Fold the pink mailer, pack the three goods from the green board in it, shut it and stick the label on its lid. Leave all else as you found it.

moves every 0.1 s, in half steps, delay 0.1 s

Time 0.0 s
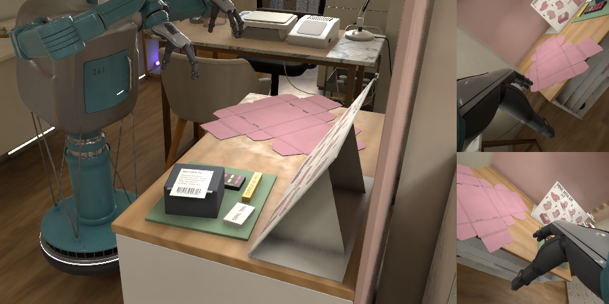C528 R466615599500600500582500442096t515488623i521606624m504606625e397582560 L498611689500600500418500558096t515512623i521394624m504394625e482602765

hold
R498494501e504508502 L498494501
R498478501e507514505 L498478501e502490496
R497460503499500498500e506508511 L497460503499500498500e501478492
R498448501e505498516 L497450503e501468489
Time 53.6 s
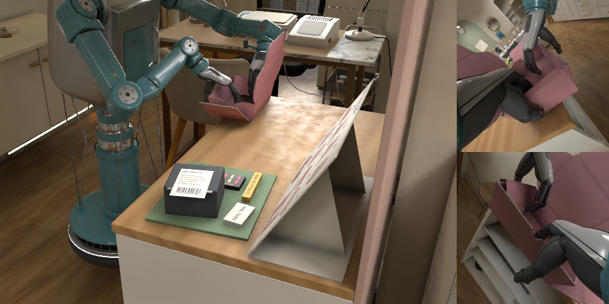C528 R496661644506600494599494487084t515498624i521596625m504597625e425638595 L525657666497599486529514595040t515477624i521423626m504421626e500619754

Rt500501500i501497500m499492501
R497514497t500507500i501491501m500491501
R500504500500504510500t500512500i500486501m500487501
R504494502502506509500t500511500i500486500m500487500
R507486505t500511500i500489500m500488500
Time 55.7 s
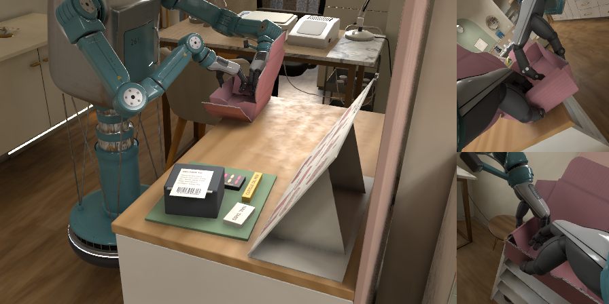C528 R506653664519593530597487477041t515519624i521575625m504574625e427643606 L526657666497599487529513595038t515478624i521426625m504424626e500619754

hold
Lt501478494i499516497
hold
Rt499501500 Lt501477493i499517496m500512496
R501500502 Lt502476493i499518496
hold
R501500502 Lt502474492i500520495m501513496
hold
Lt502472492i499521495m500514496
hold
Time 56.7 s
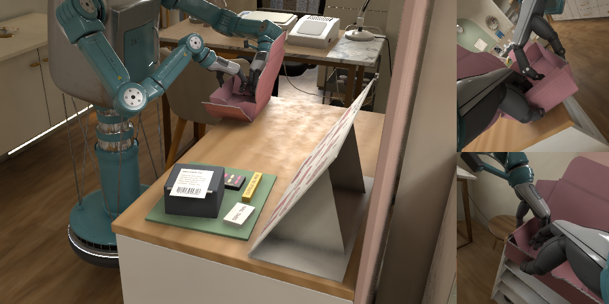C528 R506653664519593530597487477041t514519625i521575625m504574625e427643607 L526657666497599487529513595037t515477624i521427625m504424626e500619754

R503500500t501502499 L501514504503500500500
R504500502501498502500
R506500501
R506502501e505496493
R507502502500498500500t501502500
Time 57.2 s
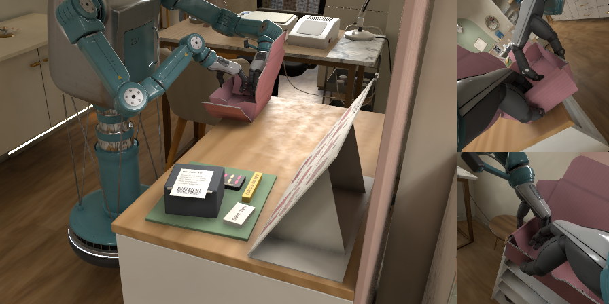C528 R507653664518593531597488478041t515518624i521575625m504574625e428642606 L526657666496599488529513595037t515477624i520427625m504424626e500619754

hold
R506500501
Rt501504500
Rm500501500
Rt501505500
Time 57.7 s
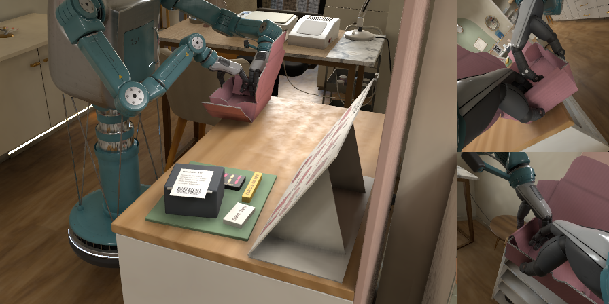C528 R507653664518593531597488479042t515517624i521575625m504574625e429642606 L526657666496599488529513595037t515477624i520427625m503424626e500619754

hold
Rt502506500 L501512502t501482496i500513498m501509498
L502508499504496499500t500497500i500502500m500502500
Rm500501500 L503502495506496498500t500501500i500499500m500499500
Rt501506500 L501498492506496498500t500501500i500498500m500498500
Rm500501500 L502490493501496502500i500498500m500497500
